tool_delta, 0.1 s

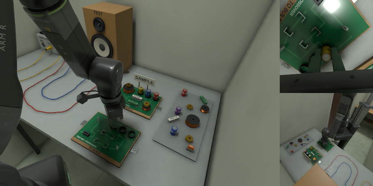R -77 471 365, 0 100 0, -38 0 93, 20. Base. Camera 1310, 3 66 75, 100 -5 0

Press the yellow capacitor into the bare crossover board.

R500500500500500500515 B500500500
